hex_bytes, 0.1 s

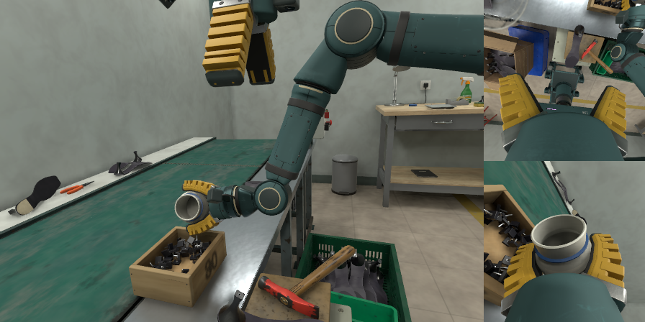R -134 257 595, -95 19 26, -7 -92 40, 67. L 6 -3 323, 0 100 0, 32 0 95, 87. Camera 400, -2 25 97, 100 6 0

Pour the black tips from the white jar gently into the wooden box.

8757EB81B80D8146F6622800800800800800800009
